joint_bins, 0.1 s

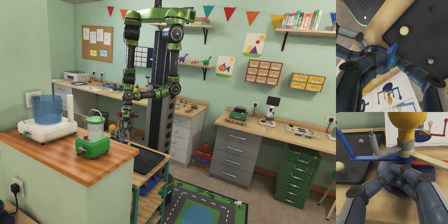R joints -44 -3 34 152 -46 -62, 358 30 793, 86 35 -36, 38 -93 0, 0, tips 0 -5 144, 12 4 146, -12 3 144. L joints -24 -13 97 -32 -76 -95, 379 126 890, -3 -15 -99, 58 80 -14, 15, tips 0 17 145, 12 -15 147, -12 -15 147. Torso joints 819. Base. Camera 1191 1171 1443, -74 -61 -29, -66 75 11

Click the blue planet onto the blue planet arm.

128 128 128 128 128 128 1 128 128 128 128 128 128 128 128 128 128 128 128 128 128 128 0 128 128 128 128 128 128 128 128 128 128 128 128 128
